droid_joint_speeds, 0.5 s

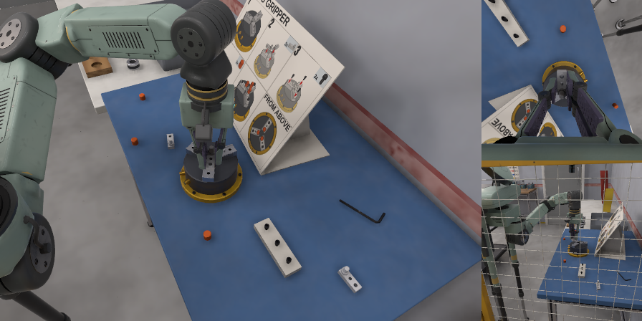R joints -73 108 62 119 59 104 65, 579 52 139, 0 0 -100, -87 49 0, 15. Torso joints 591. Camera 419 -334 601, 33 57 -75, 88 -47 4

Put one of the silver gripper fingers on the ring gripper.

[-0.08, -0.09, 0.08, 0.04, 0.10, -0.04, 0.10, 1.00, 0.001]
